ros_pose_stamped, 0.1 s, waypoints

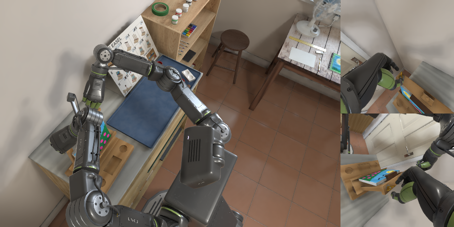R 546 -53 370, 30 20 -93, -57 82 -1, 15, tips 14 26 124, 15 68 125, 7 44 74, -10 40 66, -22 39 59. L 535 139 371, 28 -13 -95, -44 -90 0, 14, tips 15 -26 124, 15 -68 125, 7 -43 74, -10 -40 66, -22 -39 60. Base. Camera 49 358 1276, 19 -51 -84, -87 -49 10
right_pose: {position: {x: 0.5464, y: -0.0528, z: 0.3705}, orientation: {x: -0.294, y: 0.938, z: 0.051, w: 0.178}}
right_gripper: {position: 0.0146}
right_thumb: {thumb_x: 0.0143, thumb_y: 0.0262, thumb_z: 0.1244}
right_index: {index_x: 0.0151, index_y: 0.0678, index_z: 0.1250}
right_middle: {middle_x: 0.0067, middle_y: 0.0436, middle_z: 0.0739}
right_ring: {ring_x: -0.0099, ring_y: 0.0400, ring_z: 0.0659}
right_little: {little_x: -0.0216, little_y: 0.0391, little_z: 0.0595}
left_pose: {position: {x: 0.5355, y: 0.1388, z: 0.3712}, orientation: {x: 0.962, y: -0.221, z: 0.154, w: 0.035}}
left_gripper: {position: 0.0144}
left_thumb: {thumb_x: 0.0149, thumb_y: -0.0259, thumb_z: 0.1242}
left_index: {index_x: 0.0150, index_y: -0.0676, index_z: 0.1253}
left_middle: {middle_x: 0.0067, middle_y: -0.0430, middle_z: 0.0735}
left_ring: {ring_x: -0.0097, ring_y: -0.0404, ring_z: 0.0656}
left_little: {little_x: -0.0216, little_y: -0.0392, little_z: 0.0596}
base: {forward: 0.0000, left: 0.0000, turn_left: 0.000}

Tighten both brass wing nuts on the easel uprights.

right_pose: {position: {x: 0.5464, y: -0.0528, z: 0.3555}, orientation: {x: -0.292, y: 0.938, z: 0.048, w: 0.178}}
right_gripper: {position: 0.0095}
right_thumb: {thumb_x: 0.0153, thumb_y: 0.0306, thumb_z: 0.1244}
right_index: {index_x: 0.0151, index_y: 0.0648, index_z: 0.1250}
right_middle: {middle_x: 0.0066, middle_y: 0.0438, middle_z: 0.0740}
right_ring: {ring_x: -0.0100, ring_y: 0.0400, ring_z: 0.0654}
right_little: {little_x: -0.0214, little_y: 0.0391, little_z: 0.0595}
left_pose: {position: {x: 0.5355, y: 0.1388, z: 0.3562}, orientation: {x: 0.962, y: -0.222, z: 0.154, w: 0.034}}
left_gripper: {position: 0.0098}
left_thumb: {thumb_x: 0.0149, thumb_y: -0.0294, thumb_z: 0.1242}
left_index: {index_x: 0.0150, index_y: -0.0636, index_z: 0.1253}
left_middle: {middle_x: 0.0066, middle_y: -0.0433, middle_z: 0.0728}
left_ring: {ring_x: -0.0098, ring_y: -0.0414, ring_z: 0.0650}
left_little: {little_x: -0.0211, little_y: -0.0394, little_z: 0.0587}
base: {forward: 0.0000, left: -0.0001, turn_left: 0.000}
